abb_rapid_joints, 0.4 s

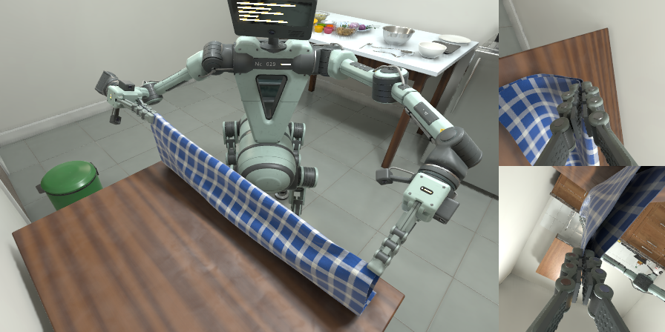R joints -25 54 51 118 -52 59 -68, 467 -353 937, 68 73 -9, -71 61 -34, 1. L joints 100 17 -102 23 -38 55 -142, 893 137 911, 57 -59 -58, 40 -41 82, 2. Torso joints 207. Camera 1164 -86 1339, -77 1 -63, -1 100 2
T_ROB_R: MoveAbsJ [-24.7,54.1,51.2,118.2,-51.6,59.0,-68.2], vmax, fine, tool0;
T_ROB_R: g_MoveTo 1.4;
T_ROB_L: MoveAbsJ [99.6,16.7,-101.6,23.1,-38.3,54.9,-141.5], vmax, fine, tool0;
T_ROB_L: g_MoveTo 1.9;
Set_torso [206.8];

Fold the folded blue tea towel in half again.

T_ROB_R: MoveAbsJ [-24.2,54.7,51.0,117.7,-51.4,58.9,-68.1], vmax, fine, tool0;
T_ROB_R: g_MoveTo 0.0;
T_ROB_L: MoveAbsJ [99.5,16.7,-101.5,22.9,-38.3,55.0,-141.7], vmax, fine, tool0;
T_ROB_L: g_MoveTo 0.0;
